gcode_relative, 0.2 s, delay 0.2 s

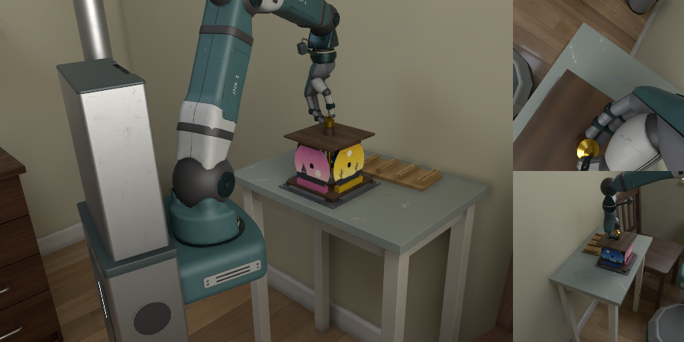R 473 200 191, 2 -60 -80, -3 80 -60, 22, tips 15 27 124, 24 63 125, 6 66 126. Base. Camera -214 -798 565, 40 83 -39, 89 -46 -6

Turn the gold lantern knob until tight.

G91 G1 X2.4 Y-1.4 Z-0.1 A0.0 B0.1 C-23.9 S7.5
M100 (thumb) 1.1 3.0 -0.5
M100 (index) -0.6 -1.3 -0.4
M100 (middle) 0.3 -1.6 -0.1
